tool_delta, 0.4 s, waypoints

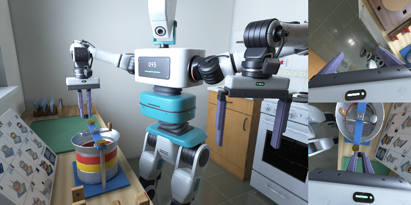R -302 255 791, 0 100 0, -89 0 -45, 18. L 240 210 438, 0 100 0, -100 0 8, 128. Base. Camera 484, 0 24 97, 100 -1 0

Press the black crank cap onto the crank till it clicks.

R593486478500501500482 L500500500500500500500 B500500500
